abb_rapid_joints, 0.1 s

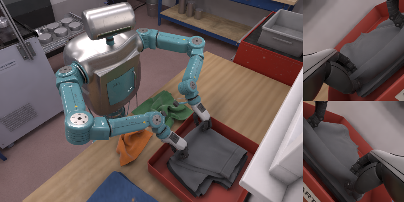R joints 108 30 -108 98 47 -56 78, 628 -89 72, 14 3 -99, 97 18 14, 17, tips 15 31 125, 21 62 125, 4 63 125. L joints 103 31 -101 100 43 -64 81, 626 100 72, 15 -2 -99, -99 6 -15, 16, tips 15 -31 124, 21 -63 125, 4 -62 125. Torso joints 209. Base. Camera 806 -478 867, -45 50 -74, 74 67 0
T_ROB_R: MoveAbsJ [108.1,29.6,-107.9,98.4,46.6,-55.7,77.8], vmax, fine, tool0;
T_ROB_R: g_MoveTo 16.9;
T_ROB_R: Set_thumb [15.1,30.7,124.7];
T_ROB_R: Set_index [21.4,62.5,125.4];
T_ROB_R: Set_middle [3.8,62.6,125.1];
T_ROB_L: MoveAbsJ [102.8,31.0,-100.9,100.0,42.7,-64.5,80.8], vmax, fine, tool0;
T_ROB_L: g_MoveTo 16.4;
T_ROB_L: Set_thumb [15.4,-31.2,123.9];
T_ROB_L: Set_index [21.2,-62.7,125.3];
T_ROB_L: Set_middle [4.3,-62.5,125.1];
Set_torso [209.0];
Set_base [0.0,0.0,0.0];

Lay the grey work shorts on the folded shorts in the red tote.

T_ROB_R: MoveAbsJ [108.7,29.1,-107.8,97.5,50.3,-56.2,75.6], vmax, fine, tool0;
T_ROB_R: g_MoveTo 28.2;
T_ROB_R: Set_thumb [13.1,21.7,123.7];
T_ROB_R: Set_index [21.4,69.5,125.4];
T_ROB_R: Set_middle [3.8,68.6,125.0];
T_ROB_L: MoveAbsJ [103.2,30.8,-100.6,99.3,45.8,-64.8,79.0], vmax, fine, tool0;
T_ROB_L: g_MoveTo 30.4;
T_ROB_L: Set_thumb [14.4,-21.2,123.9];
T_ROB_L: Set_index [21.2,-68.7,125.3];
T_ROB_L: Set_middle [4.3,-70.5,125.1];
